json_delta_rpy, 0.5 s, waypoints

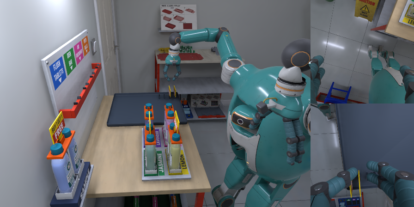R 254 -522 203, 5 -1 -100, 97 -25 5, 15, tips 0 -17 145, 12 15 146, -12 15 146. L 270 255 316, 0 0 -100, 0 -100 0, 126, tips 0 75 145, 12 -74 147, -12 -74 147. Base. Camera 714 594 676, -27 -84 -47, -95 30 0

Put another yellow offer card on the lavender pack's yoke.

{"right": {"position": {"x": -40.2, "y": -109.9, "z": -70.9}, "rotation": {"roll": -0.4, "pitch": 0.3, "yaw": 0.5}, "thumb": {"thumb_x": 0.0, "thumb_y": -0.1, "thumb_z": 0.0}, "index": {"index_x": 0.0, "index_y": 0.1, "index_z": 0.0}, "middle": {"middle_x": 0.0, "middle_y": 0.1, "middle_z": 0.0}}, "left": {"position": {"x": 0.3, "y": 0.0, "z": -0.1}, "rotation": {"roll": 0.1, "pitch": 0.0, "yaw": 0.0}}, "base": {"forward": 0.0, "left": -0.1, "turn_left": 0.0}}
